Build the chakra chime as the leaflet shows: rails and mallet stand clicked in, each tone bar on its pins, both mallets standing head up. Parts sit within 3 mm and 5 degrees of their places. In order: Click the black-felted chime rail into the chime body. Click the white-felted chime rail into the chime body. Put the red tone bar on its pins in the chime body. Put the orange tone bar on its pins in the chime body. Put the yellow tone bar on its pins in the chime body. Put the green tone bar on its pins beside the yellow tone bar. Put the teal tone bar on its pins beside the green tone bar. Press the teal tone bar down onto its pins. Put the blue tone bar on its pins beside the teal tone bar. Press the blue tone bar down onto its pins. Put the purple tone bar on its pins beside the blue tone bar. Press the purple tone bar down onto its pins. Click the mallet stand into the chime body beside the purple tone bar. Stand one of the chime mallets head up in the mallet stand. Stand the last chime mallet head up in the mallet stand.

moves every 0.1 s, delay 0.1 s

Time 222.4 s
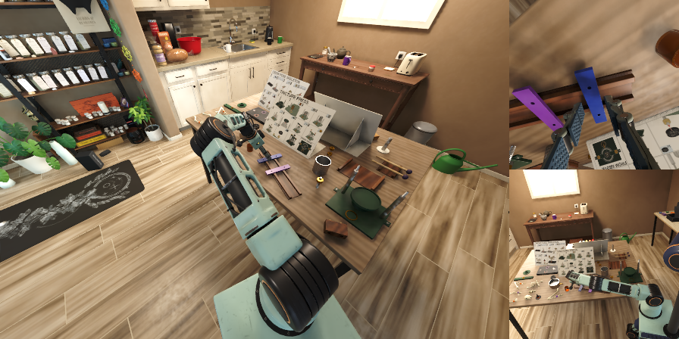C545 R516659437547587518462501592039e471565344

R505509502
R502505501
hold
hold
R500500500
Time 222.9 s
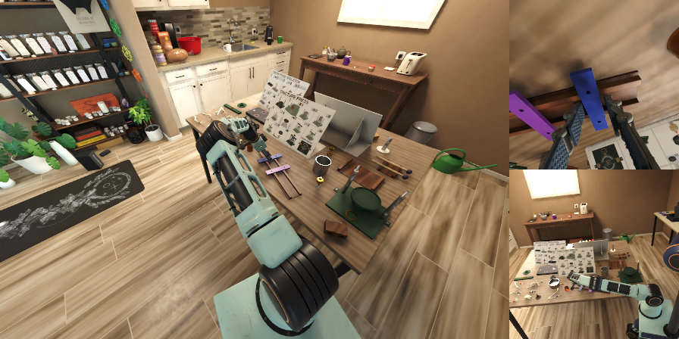C545 R519664439546587519462501592039e472568346

hold
R500500500500501500461
hold
hold
hold
hold
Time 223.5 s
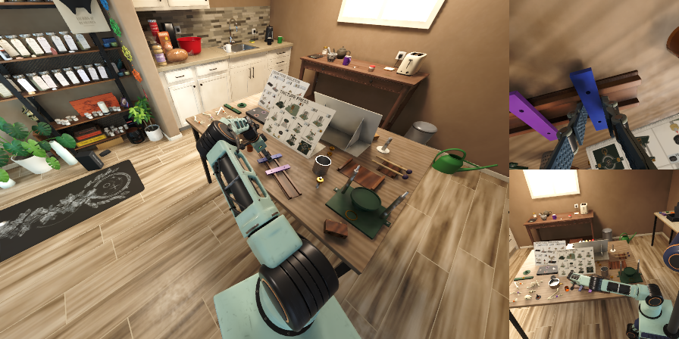C545 R519664439547587518463500593028e472568346

hold
hold
hold
R499496499500499500500
R497491498
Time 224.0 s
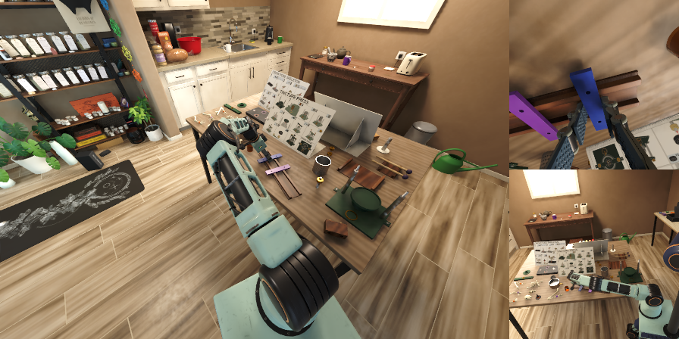C545 R519664438547587518462501593027e472568346

R495481496500497501500
R496472493499495501500
R499463489497492502500
R504458486497490502500
R510456484497489503500
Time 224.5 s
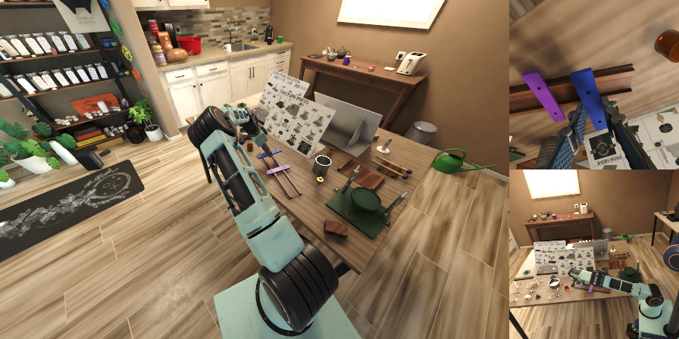C545 R517650434542588521453501588027e472556341

R515457481497488503500
R519458480497487502500
R520459479497487502500e521460477
R522461479497488502500e523463476
R524462478497488501500
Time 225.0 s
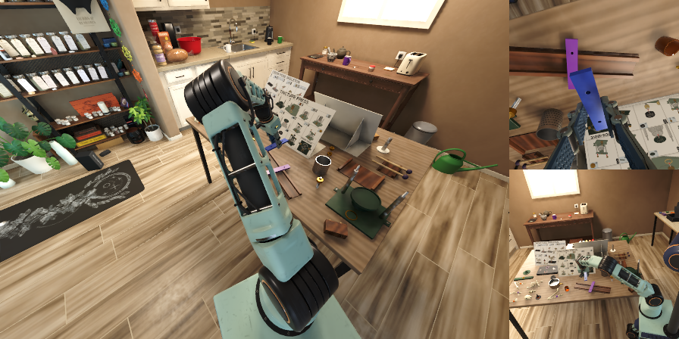C545 R528624423531591527431502572027e484526325

R525463478498487501500
R525464478499487502500
R527464478499487502500
R527464477498487501500
R527464477499487501500
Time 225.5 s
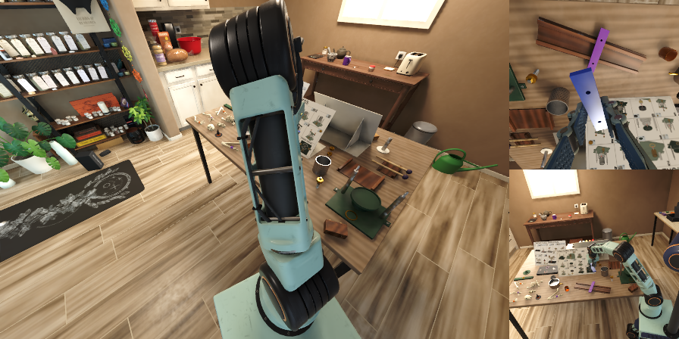C545 R542604410520593532415501552027e501509309

R527466477499488501500
R524470479499489501500
R520475483500490501500
R514482488500493501500
R509489492500496500500
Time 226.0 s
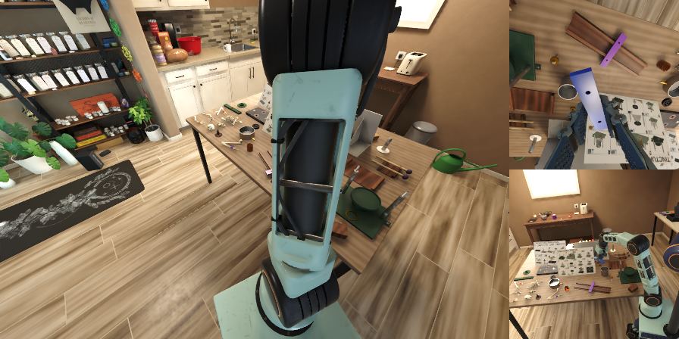C545 R553590400512593535406499535027e511503298

R504495497
hold
hold
hold
B496499503
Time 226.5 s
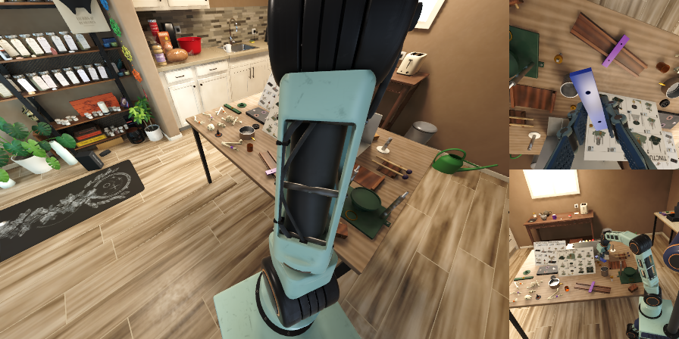C545 R554588399511593535406499533027e513503295

B488498512
R501499499 B476497524
B465495536
B454492547
B447490555
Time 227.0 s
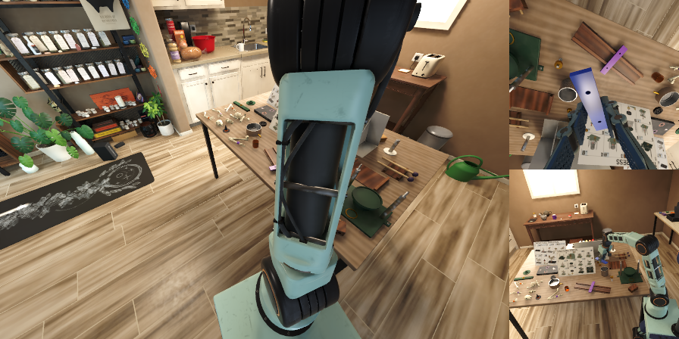C545 R555588399512593535406500533027e513503295

B441489561
B439489563
B438488564
B441489561
R500500501500499501500 B446490556
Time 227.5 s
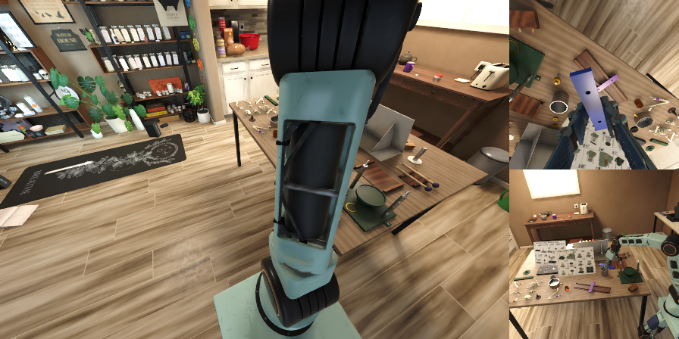C545 R555588399512593535406499533027e513503296

B453492549
R501500500500500500500 B463493539
B474495528
B486498515
B494499506
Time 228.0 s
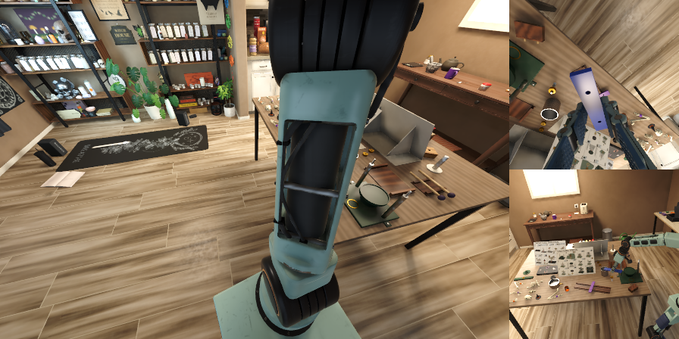C545 R554587399511593535405499532027e513503296

B494496508
B488491517
B479486527
B471480536
B465475544
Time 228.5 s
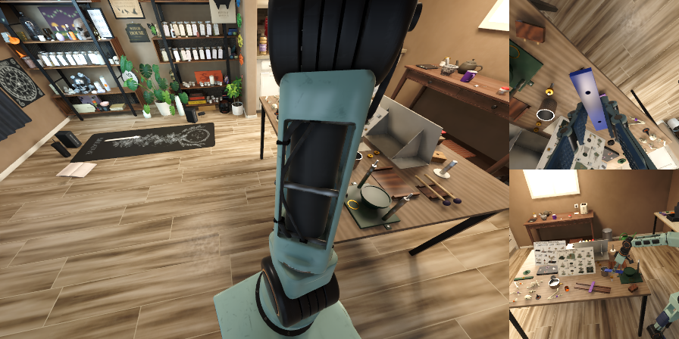C545 R555588399511593535405499532027e514503296

B460471552
B456468558
B452465563
B450463566
B448461569
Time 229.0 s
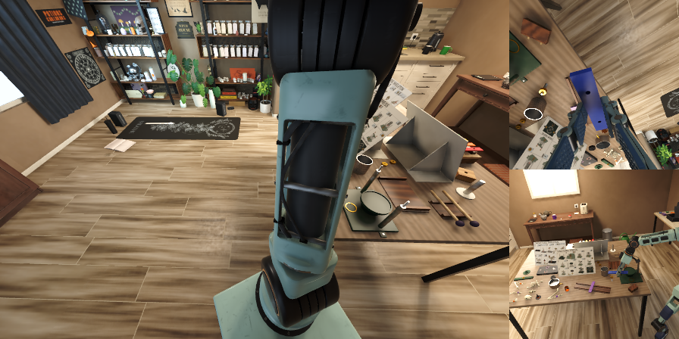C545 R555588399511593535405499532027e511503298

B447459571
B448460570
B450462567
B451463565
B454465561
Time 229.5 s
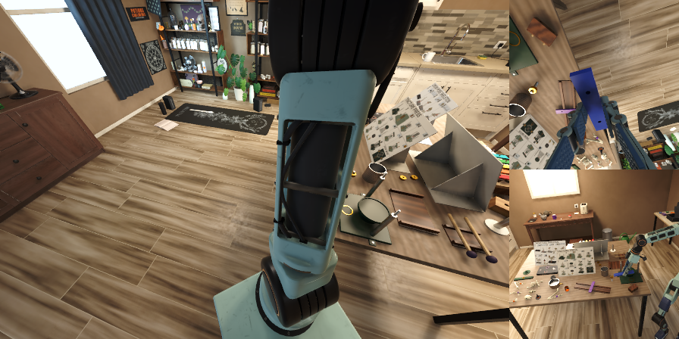C545 R555588399511593535405499532027e513503296

B458469556
B463474548
B469478541
B476482532
B482487524
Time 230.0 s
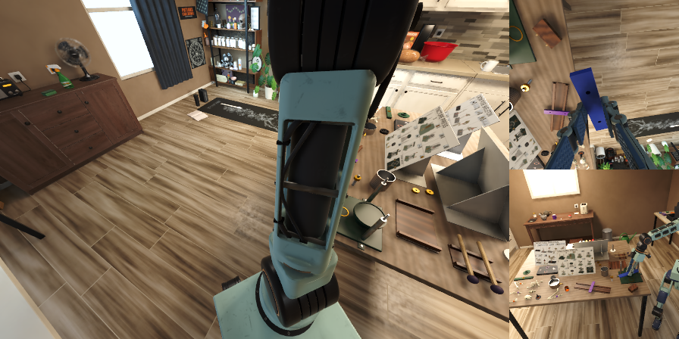C545 R555587399511593535405499532027e512503297

B489493513
hold
B498499501
B494497501
B489494502
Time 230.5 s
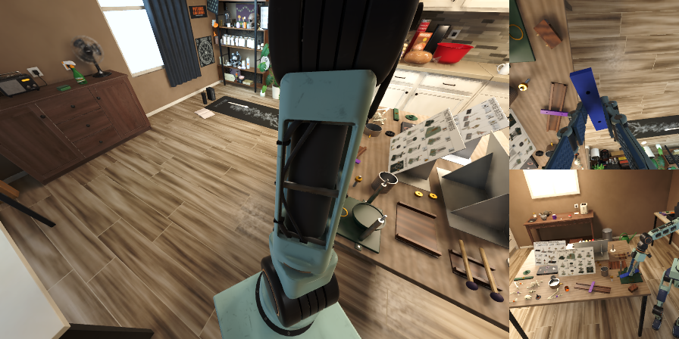C545 R555588399511593535405499532027e514503295

B485492502
B482490503
B478488503
B474486504
B470484505
